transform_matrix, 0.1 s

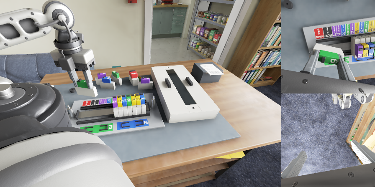R 298 -358 300, 0 0 -100, 0 100 0, 110. L 182 470 152, 0 0 -100, 60 -80 0, 42. Base. Head 49 40. Camera 96 64 411, 51 57 -64, 75 -66 0
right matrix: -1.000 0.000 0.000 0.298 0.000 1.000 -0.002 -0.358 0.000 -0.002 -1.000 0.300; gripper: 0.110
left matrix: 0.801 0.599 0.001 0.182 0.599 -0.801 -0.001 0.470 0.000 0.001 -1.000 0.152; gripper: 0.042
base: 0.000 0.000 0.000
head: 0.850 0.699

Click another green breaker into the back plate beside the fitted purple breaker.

right matrix: -1.000 0.000 0.000 0.298 0.000 1.000 -0.001 -0.358 0.000 -0.001 -1.000 0.300
left matrix: 0.889 0.458 0.001 0.189 0.458 -0.889 -0.001 0.461 0.000 0.001 -1.000 0.153; gripper: 0.029
head: 0.848 0.699
